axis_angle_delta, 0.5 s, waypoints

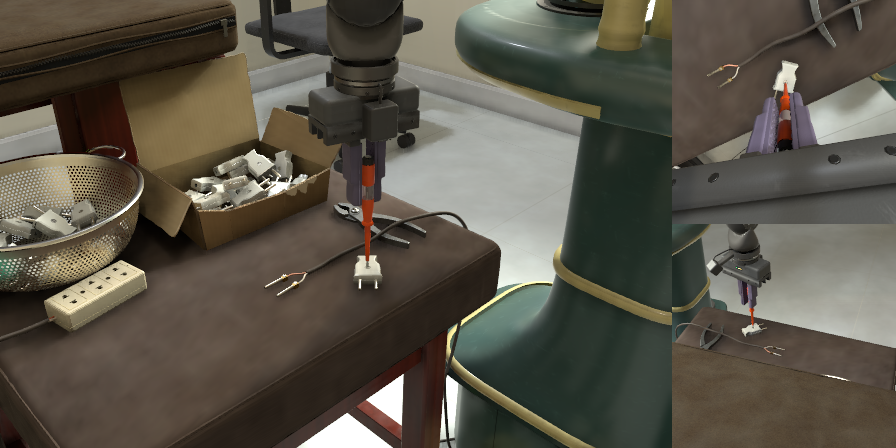R 91 390 110, 0 1 -100, -28 -96 -1, 14. Camera -411 885 464, 65 -58 -49, -68 -74 -2

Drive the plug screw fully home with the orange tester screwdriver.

position: -0.8 -0.8 -0.4; rotation: -0.01 0.01 -1.00 59.4; gripper: 0.5
